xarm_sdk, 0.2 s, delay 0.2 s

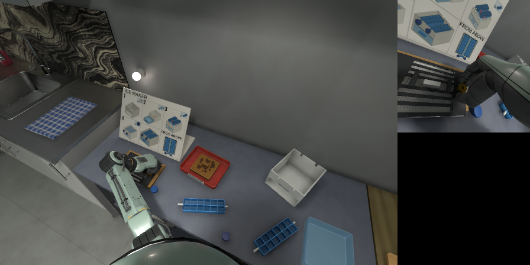R 663 55 46, 0 0 -100, 40 -92 0, 28, tips 19 32 148, 31 78 150, 8 79 150, -14 51 67. Base. Head -18 47. Camera 106 -25 881, 65 -21 -73, -31 -95 0
arm.set_servo_cartesian([662.9, 55.0, 46.2, 179.8, -0.2, 23.3])
arm.set_gripper_position(207)
arm.move_thumb(19.3, 31.6, 148.2)
arm.move_index(31.0, 78.0, 150.0)
arm.move_middle(8.4, 79.5, 149.9)
arm.move_ring(-13.5, 51.5, 67.3)
base.move(0.0, 0.0, 0.0)
head.move(-18.0, 47.1)

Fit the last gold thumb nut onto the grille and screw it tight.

arm.set_servo_cartesian([646.4, 46.5, 48.1, 177.3, 0.0, 23.3])
arm.set_gripper_position(285)
arm.move_thumb(19.2, 26.5, 148.6)
arm.move_index(31.0, 85.5, 150.0)
arm.move_middle(8.4, 85.7, 149.9)
arm.move_ring(-13.4, 48.9, 77.7)
base.move(0.1, 0.0, 0.0)
head.move(-17.9, 47.1)
